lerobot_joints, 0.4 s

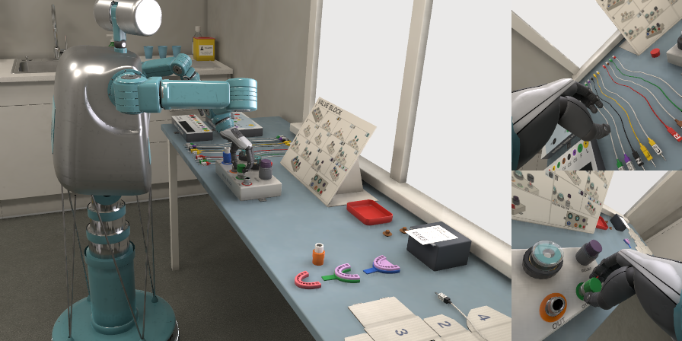R joints 100 19 -112 114 67 -104 154, 439 -134 88, 0 0 -100, 53 -85 0, 26, tips 15 26 124, 24 67 125, 6 67 125. L joints 44 71 -33 132 52 -79 51, 453 308 165, 0 0 -100, -100 0 0, 34, tips 15 -22 124, 24 -72 125, 6 -71 125. Torso joints 283. Base. Camera -139 -1689 716, 35 86 -36, 93 -36 3
{"right_j1.pos": 100.4, "right_j2.pos": 19.5, "right_j3.pos": -111.6, "right_j4.pos": 113.8, "right_j5.pos": 66.8, "right_j6.pos": -103.6, "right_j7.pos": 154.0, "right_grip.pos": 27, "right_thumb_x.pos": 15.2, "right_thumb_y.pos": 26.3, "right_thumb_z.pos": 124.4, "right_index_x.pos": 24.5, "right_index_y.pos": 67.1, "right_index_z.pos": 125.3, "right_middle_x.pos": 6.2, "right_middle_y.pos": 66.8, "right_middle_z.pos": 125.2, "left_j1.pos": 43.6, "left_j2.pos": 70.8, "left_j3.pos": -33.2, "left_j4.pos": 132.1, "left_j5.pos": 51.8, "left_j6.pos": -79.4, "left_j7.pos": 51.4, "left_grip.pos": 35, "left_thumb_x.pos": 14.6, "left_thumb_y.pos": -22.3, "left_thumb_z.pos": 124.1, "left_index_x.pos": 23.8, "left_index_y.pos": -71.6, "left_index_z.pos": 125.0, "left_middle_x.pos": 6.3, "left_middle_y.pos": -71.0, "left_middle_z.pos": 124.8, "t1.pos": 282.7, "forward.pos": 0.0, "left.pos": 0.0, "turn_left.pos": 0.0}

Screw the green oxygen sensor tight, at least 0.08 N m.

{"right_j1.pos": 104.2, "right_j2.pos": 25.8, "right_j3.pos": -116.9, "right_j4.pos": 124.3, "right_j5.pos": 53.2, "right_j6.pos": -93.1, "right_j7.pos": 136.0, "right_grip.pos": 38, "right_thumb_x.pos": 15.2, "right_thumb_y.pos": 21.0, "right_thumb_z.pos": 124.3, "right_index_x.pos": 24.5, "right_index_y.pos": 72.6, "right_index_z.pos": 125.4, "right_middle_x.pos": 6.3, "right_middle_y.pos": 72.2, "right_middle_z.pos": 125.2, "left_j1.pos": 43.7, "left_j2.pos": 70.8, "left_j3.pos": -33.2, "left_j4.pos": 132.2, "left_j5.pos": 51.8, "left_j6.pos": -79.6, "left_j7.pos": 51.5, "left_grip.pos": 35, "left_thumb_x.pos": 14.7, "left_thumb_y.pos": -21.8, "left_thumb_z.pos": 124.0, "left_index_x.pos": 23.8, "left_index_y.pos": -71.6, "left_index_z.pos": 125.0, "left_middle_x.pos": 5.9, "left_middle_y.pos": -70.5, "left_middle_z.pos": 124.6, "t1.pos": 282.2, "forward.pos": 0.1, "left.pos": 0.0, "turn_left.pos": 0.0}
